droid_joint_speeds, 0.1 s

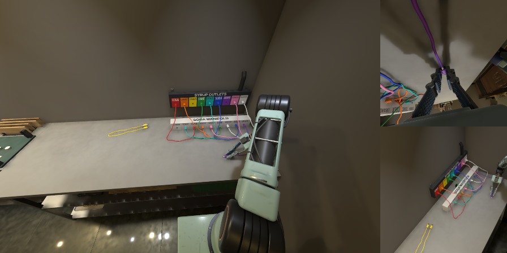R joints 28 66 -15 80 45 73 -160, 465 -167 27, -5 64 -77, -100 -7 0, 14. Torso joints 417. Base. Head -4 44. Camera 2 129 757, 72 -5 -69, -7 -100 0

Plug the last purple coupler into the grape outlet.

[0.03, -0.39, 0.00, 0.32, 0.04, -0.02, 0.10, 1.00, -0.001, 0.000, 0.000, 0.00, 0.00, 0.00]
